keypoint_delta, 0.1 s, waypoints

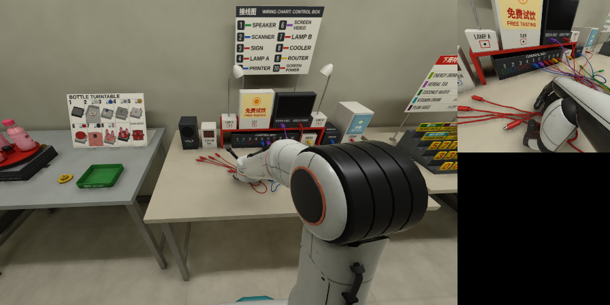R 66 617 655, -35 86 38, 73 0 68, 15, tips 24 42 154, 24 94 156, 9 62 105, -14 57 94, -31 55 84. Base. Head -3 37. Camera 622, 0 60 80, 100 0 0

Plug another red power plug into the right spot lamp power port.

R500500499505500506495500497t500504500i500495500m500500500r500501500l501500500 B500500500 E500502
